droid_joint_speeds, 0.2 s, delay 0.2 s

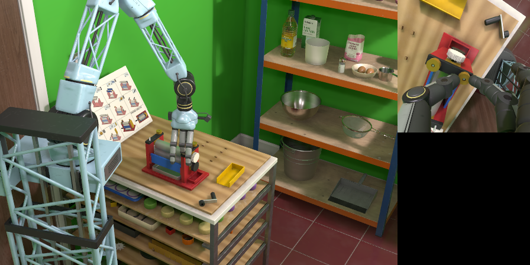R joints 9 29 -32 133 35 26 105, 429 -277 189, 0 0 -100, -100 -10 0, 15, tips 0 -19 174, 30 95 176, 0 20 178, -30 95 176. Torso joints 684. Base. Camera -1330 -820 1347, 83 23 -51, 27 -96 0

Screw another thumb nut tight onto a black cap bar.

[-0.19, 0.09, -0.24, 0.00, 0.28, 0.09, 0.80, 0.99, 0.000, 0.000, 0.000, 0.000, 0.033, -0.017, 0.000, 0.000, 0.000, 0.000, 0.030, -0.017, 0.000, 0.000, 0.000, 0.00]
